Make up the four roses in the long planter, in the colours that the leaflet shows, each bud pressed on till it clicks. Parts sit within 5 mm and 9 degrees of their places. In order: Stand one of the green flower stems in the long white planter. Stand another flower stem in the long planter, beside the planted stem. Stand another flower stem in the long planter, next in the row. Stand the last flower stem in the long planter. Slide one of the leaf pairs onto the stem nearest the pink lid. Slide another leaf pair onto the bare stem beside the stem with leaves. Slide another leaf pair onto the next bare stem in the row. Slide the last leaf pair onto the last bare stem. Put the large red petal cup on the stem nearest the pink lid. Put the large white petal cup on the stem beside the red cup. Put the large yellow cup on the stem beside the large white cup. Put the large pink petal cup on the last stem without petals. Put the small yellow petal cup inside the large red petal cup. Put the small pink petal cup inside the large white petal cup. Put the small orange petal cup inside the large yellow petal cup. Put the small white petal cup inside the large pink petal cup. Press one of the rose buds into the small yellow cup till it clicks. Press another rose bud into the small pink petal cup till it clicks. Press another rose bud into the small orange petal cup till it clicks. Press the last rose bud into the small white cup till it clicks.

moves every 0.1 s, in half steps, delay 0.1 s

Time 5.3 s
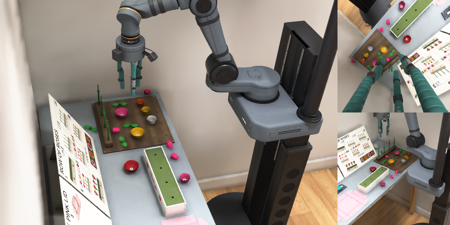C540 R466758600500600500527500404050e524673607

B501474500
B500482500
B500489500
hold
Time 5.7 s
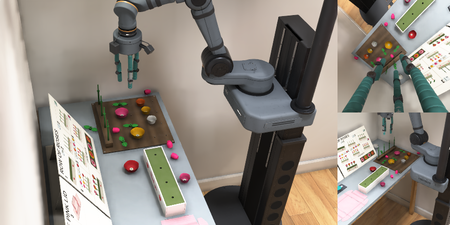C540 R464758608500600500527500404050e521673615

hold
hold
hold
hold
